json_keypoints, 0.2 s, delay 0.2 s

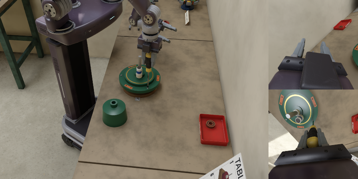R 488 -87 218, -1 -1 -100, 98 22 -1, 30. L 449 173 214, 100 -4 -7, -7 -76 -65, 56. Base. Camera 1014 -917 944, -44 60 -67, 81 59 -1
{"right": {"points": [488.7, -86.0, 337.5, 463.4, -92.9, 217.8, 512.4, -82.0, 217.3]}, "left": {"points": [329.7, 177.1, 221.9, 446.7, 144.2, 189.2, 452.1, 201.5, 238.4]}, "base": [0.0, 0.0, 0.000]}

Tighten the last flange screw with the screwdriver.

{"right": {"points": [488.2, -86.4, 340.5, 467.3, -90.6, 220.7, 507.6, -85.8, 220.4]}, "left": {"points": [330.0, 177.2, 221.8, 446.9, 144.3, 189.1, 452.3, 201.6, 238.2]}, "base": [-0.1, 0.0, 0.000]}
